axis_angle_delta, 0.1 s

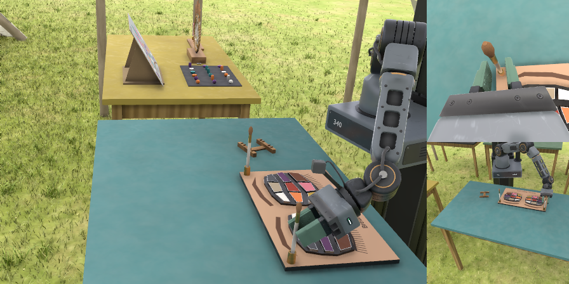R 607 351 885, 83 -19 -53, -22 -97 0, 29. Base. Camera 1180 1017 1441, -44 -80 -40, -89 46 5

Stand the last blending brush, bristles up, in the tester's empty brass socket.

position: -0.3 0.0 0.1; rotation: 0.11 0.94 0.32 0.1
base: 0.0 0.0 0.0
